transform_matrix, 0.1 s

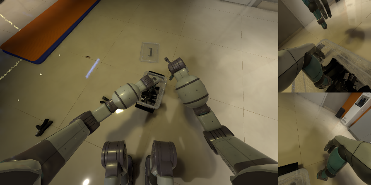R 741 -319 232, 1 0 -100, 44 -90 0, 90, tips 21 2 153, 30 113 155, 6 113 155. L 700 -138 118, 0 0 -100, -80 60 0, 83, tips 22 -6 153, 30 -110 155, 6 -108 155. Base. Head 0 69. Camera 322 0 917, 36 0 -93, 0 -100 0
right matrix: 0.896 0.445 0.006 0.741 0.445 -0.896 0.002 -0.319 0.007 0.001 -1.000 0.232; gripper: 0.090; thumb: 0.021 0.002 0.153; index: 0.030 0.113 0.155; middle: 0.006 0.113 0.155
left matrix: -0.597 -0.802 -0.001 0.700 -0.802 0.597 0.003 -0.138 -0.002 0.002 -1.000 0.118; gripper: 0.083; thumb: 0.022 -0.006 0.153; index: 0.030 -0.110 0.155; middle: 0.006 -0.108 0.155
base: 0.000 0.000 0.000
head: 0.001 1.199

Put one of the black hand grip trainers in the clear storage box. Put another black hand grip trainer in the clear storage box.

right matrix: 0.896 0.445 0.006 0.741 0.445 -0.896 0.001 -0.319 0.006 0.002 -1.000 0.232; gripper: 0.091
left matrix: -0.598 -0.802 -0.004 0.700 -0.802 0.598 0.005 -0.138 -0.001 0.006 -1.000 0.162; gripper: 0.092; thumb: 0.022 -0.002 0.153; index: 0.030 -0.114 0.155; middle: 0.006 -0.114 0.155
head: 0.004 1.198
